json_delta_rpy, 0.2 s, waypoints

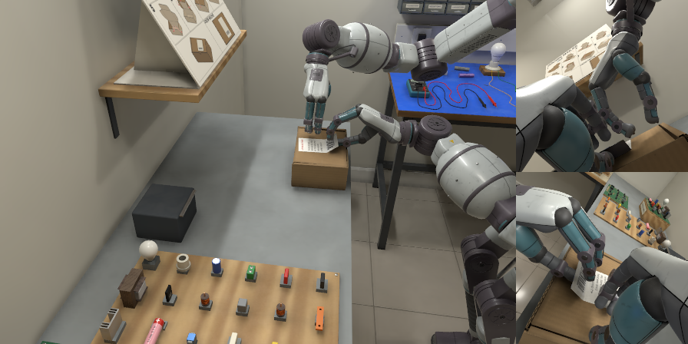R 618 -114 904, 0 0 -100, 11 99 0, 26, tips 21 35 153, 30 81 154, 6 81 154. L 562 -54 902, 82 2 -57, -56 -5 -82, 14, tips 21 -37 152, 30 -73 154, 6 -71 155. Base. Camera 580 1011 1467, 16 -82 -55, -98 -18 -1

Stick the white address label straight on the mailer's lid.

{"right": {"position": {"x": -0.3, "y": -2.4, "z": -8.7}, "rotation": {"roll": -0.2, "pitch": 0.2, "yaw": 0.1}, "thumb": {"thumb_x": 0.3, "thumb_y": 0.1, "thumb_z": 0.1}, "index": {"index_x": -0.1, "index_y": 0.4, "index_z": 0.4}, "middle": {"middle_x": -0.5, "middle_y": 0.0, "middle_z": 0.1}}, "left": {"position": {"x": -0.7, "y": -0.2, "z": -4.3}, "rotation": {"roll": 0.0, "pitch": 0.1, "yaw": 0.1}, "grip": 0.15, "thumb": {"thumb_x": 0.7, "thumb_y": 7.2, "thumb_z": 1.3}, "index": {"index_x": 0.0, "index_y": 4.5, "index_z": 0.0}, "middle": {"middle_x": 0.0, "middle_y": 5.0, "middle_z": 0.0}}, "base": {"forward": 0.1, "left": 0.1, "turn_left": 0.0}}
